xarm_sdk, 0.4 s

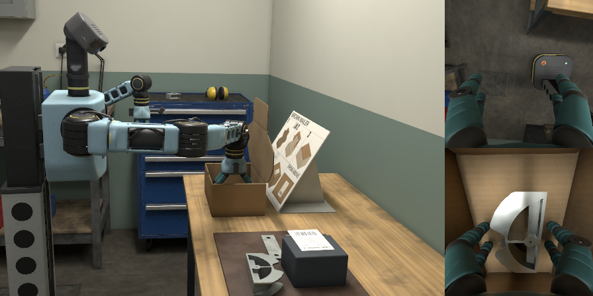R 532 -27 26, 0 0 -100, 99 -11 0, 89, tips 18 -53 131, 19 52 131, -19 53 131, -19 -54 131. L 262 396 137, 0 0 -100, 0 -100 0, 112, tips 19 66 131, 19 -66 131, -19 -66 131, -19 66 131. Base. Camera 145 -1464 538, 23 95 -23, 97 -23 3
right.set_servo_cartesian([531.9, -26.9, 26.1, -179.9, 0.1, 83.8])
right.set_gripper_position(681)
right.move_thumb(18.4, -53.4, 130.8)
right.move_index(18.6, 52.3, 131.5)
right.move_middle(-18.6, 52.7, 131.4)
right.move_ring(-18.6, -53.6, 130.7)
left.set_servo_cartesian([261.6, 396.0, 136.6, 179.8, 0.2, 0.0])
left.set_gripper_position(850)
left.move_thumb(18.6, 66.0, 131.1)
left.move_index(18.6, -66.1, 131.0)
left.move_middle(-18.6, -66.1, 131.0)
left.move_ring(-18.6, 66.0, 131.1)
base.move(0.0, 0.0, 0.0)

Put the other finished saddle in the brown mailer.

right.set_servo_cartesian([531.9, -26.8, 38.6, -179.9, 0.1, 83.8])
right.set_gripper_position(651)
right.move_thumb(18.4, -51.0, 130.8)
right.move_index(18.6, 50.7, 130.8)
right.move_middle(-18.6, 50.9, 130.8)
right.move_ring(-18.6, -51.2, 131.0)
left.set_servo_cartesian([261.7, 395.9, 136.7, 179.9, 0.1, 0.0])
base.move(0.1, -0.1, 0.0)
